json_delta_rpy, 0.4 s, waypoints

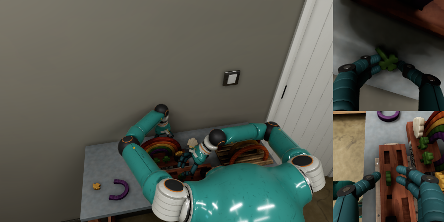R 308 118 99, 5 59 -80, 100 -3 4, 29, tips 0 -24 145, 12 23 147, -12 22 147. L 577 156 10, 1 -3 -100, -30 95 -4, 31, tips 0 25 146, 12 -23 147, -12 -23 147. Base. Camera -372 332 1016, 76 -16 -63, -21 -98 -1

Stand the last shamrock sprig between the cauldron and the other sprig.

{"right": {"position": {"x": 1.2, "y": -0.6, "z": 0.9}, "rotation": {"roll": -0.2, "pitch": 0.5, "yaw": -0.5}, "thumb": {"thumb_x": 0.0, "thumb_y": -0.1, "thumb_z": 0.0}, "index": {"index_x": 0.0, "index_y": 0.1, "index_z": -0.1}, "middle": {"middle_x": 0.0, "middle_y": 0.5, "middle_z": -0.1}}, "left": {"position": {"x": 0.0, "y": 0.1, "z": 1.9}, "grip": 0.11, "thumb": {"thumb_x": 0.0, "thumb_y": -9.6, "thumb_z": -3.0}, "index": {"index_x": 0.0, "index_y": 6.7, "index_z": -1.9}, "middle": {"middle_x": 0.0, "middle_y": 5.9, "middle_z": -1.9}}, "base": {"forward": -0.1, "left": 0.0, "turn_left": 0.0}}
